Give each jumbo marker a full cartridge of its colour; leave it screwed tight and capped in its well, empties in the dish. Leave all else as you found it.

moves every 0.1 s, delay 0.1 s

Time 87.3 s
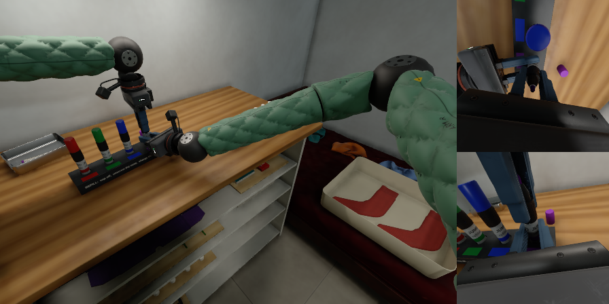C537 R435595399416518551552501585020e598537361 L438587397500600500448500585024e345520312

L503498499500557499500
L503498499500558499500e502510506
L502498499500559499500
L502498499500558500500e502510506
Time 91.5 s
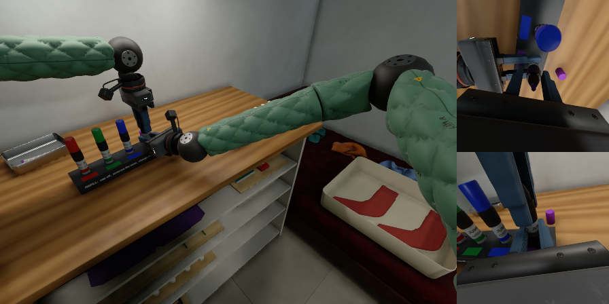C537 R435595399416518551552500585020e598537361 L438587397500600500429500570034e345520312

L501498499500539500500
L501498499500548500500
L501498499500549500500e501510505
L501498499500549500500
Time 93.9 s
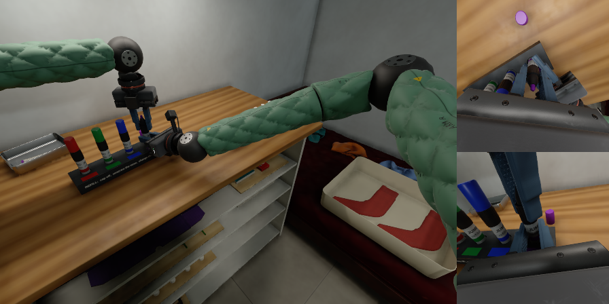C537 R435595399416518552552500585021e598537361 L438587397500600499600500506036e344529313

L501498499
L501493498
L501486499
L501474499e504491502
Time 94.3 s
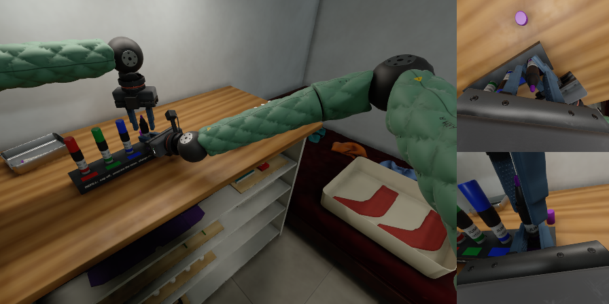C537 R435595399416518551552500585021e598537361 L438586397500600500600500506040e344528313

L501461499e506485502
L498455504500498500500e507485503
L493460513500493500500e508489505
L487482523500488500500e509497509
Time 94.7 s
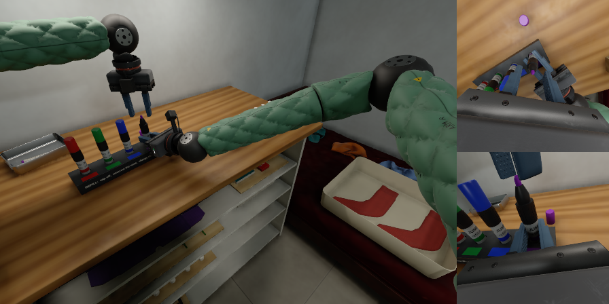C537 R435595399416518551552500585021e598538361 L437571399500600500600500508040e346521313

L483512530500485501500e508507512
L482535531500484501500e507516514
L484544527501486500500e506520514
L488546521501489500500e505522513
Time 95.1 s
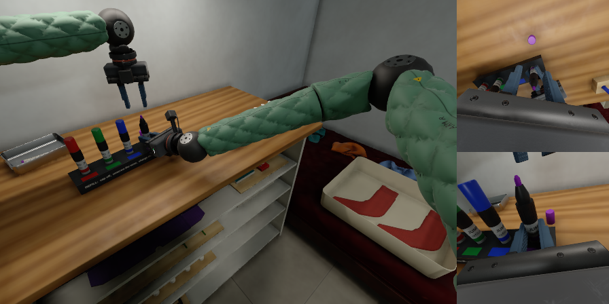C537 R435595399416518551552500585021e598537361 L431575409500600499596500526040e347523315

L492543514501492500500e505520512
L496536507
L499524502500498500500
L501513500
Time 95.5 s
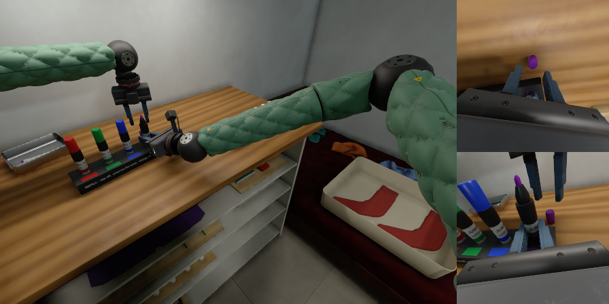C537 R435595399416518551552500585021e598537361 L427595416500600500593500538040e348532318

hold
hold
hold
hold
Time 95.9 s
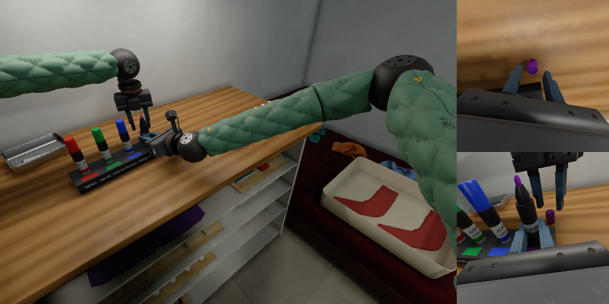C537 R435595399416517551552500585021e598537361 L427597416500600500592500539040e347532318

hold
R501498499 L500497499
R502498499
hold
hold
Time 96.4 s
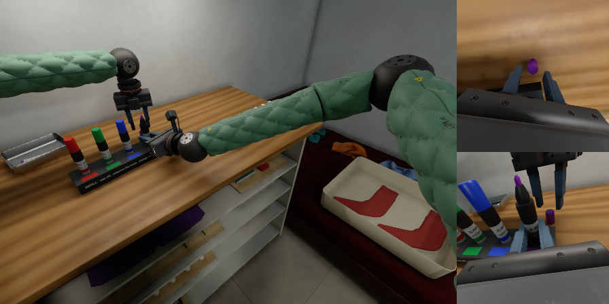C537 R435595399416518551552500585021e598537361 L427597416500600500592500539040e347532318

R501498499 L501502499
L501508499501500501500
L501516498
L502520498500500500500
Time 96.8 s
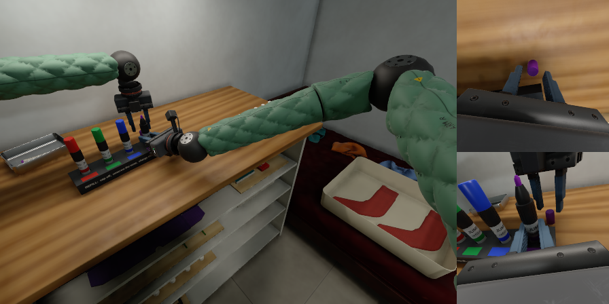C537 R435595399416518551552500585021e598537361 L427601416500600500592500539040e347534318

L501518499e504508506
L501511499e505504506
L501504499e504504505
Le504507506
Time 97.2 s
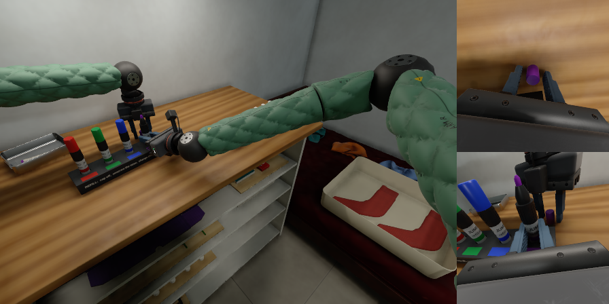C537 R435595399416517551552500585021e598537361 L427607416500600500592500539040e347535319

hold
hold
L501498499500500500460
hold
hold
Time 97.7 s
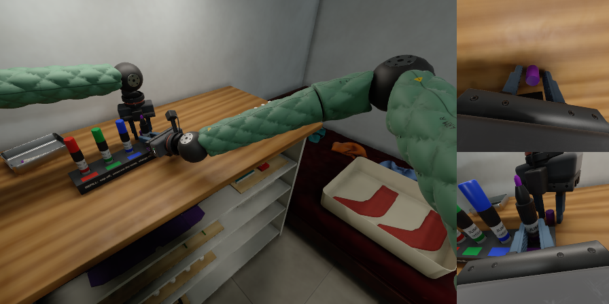C537 R435595399416518551552500585021e598537361 L427607416500600500592500539040e347536319

hold
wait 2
L501497499
L501490499
L501479498
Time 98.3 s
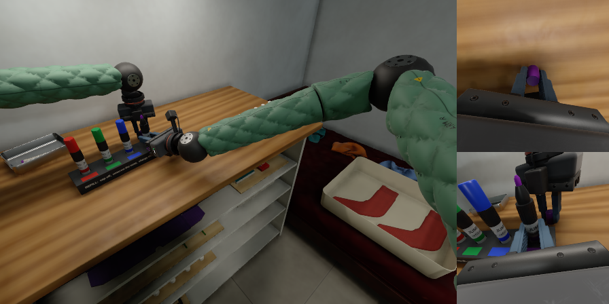C537 R435595399416518551552500585021e598537361 L427607416500600500592500539022e347536319

L502462497e504487501
L503449494e504483500
L507441490e504480499
L509441484e504482499
